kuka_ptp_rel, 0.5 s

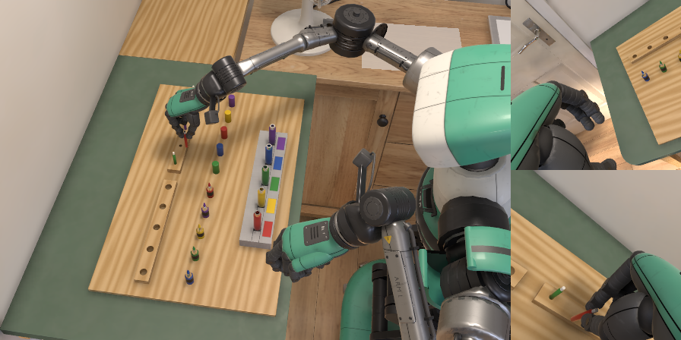R joints 110 38 -89 84 -116 68 -130, 690 -146 96, 4 -1 -100, 100 1 4, 0, tips 15 36 125, 16 53 126, 6 44 67, -10 41 60, -21 41 54. L joints 136 76 -69 132 97 -106 63, 381 248 279, 0 -1 -100, -99 -15 1, 42, tips 15 -18 124, 23 -75 125, 6 -75 125, -10 -40 66, -21 -39 59. Torso joints 149. Base. Camera 387 698 1121, 9 -59 -80, -99 -15 0

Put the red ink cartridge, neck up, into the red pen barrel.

R: PTP_REL {A1 4.57, A2 -2.26, A3 1.10, A4 15.23, A5 0.19, A6 10.92, A7 14.95}
R: GRIP(0.1)
R: SET_middle({middle_x 0.0, middle_y 1.1, middle_z -0.4})
R: SET_ring({ring_x -0.9, ring_y 0.6, ring_z -0.6})
L: PTP_REL {A1 -0.11, A2 -0.05, A3 -0.09, A4 0.01, A5 -0.11, A6 0.09, A7 0.04}
